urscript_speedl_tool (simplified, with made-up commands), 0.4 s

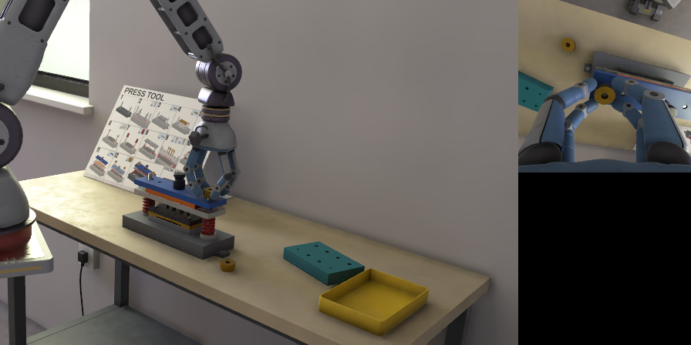R -75 371 1267, -1 100 0, -92 -1 40, 20, tips 18 -18 147, 18 18 147, -18 18 147, -18 -19 147. Camera 1308, 2 25 97, 100 -8 0

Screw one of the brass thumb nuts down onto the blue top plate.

speedl(in_tool([-0.002, 0.001, 0.001, 0.00, 0.01, -0.52]), a=5)
rq_move(214)
set_thumb([-0.001, 0.004, 0.001])
set_index([0.000, 0.000, 0.000])
set_middle([0.000, -0.002, 0.000])
set_ring([0.000, 0.003, -0.001])
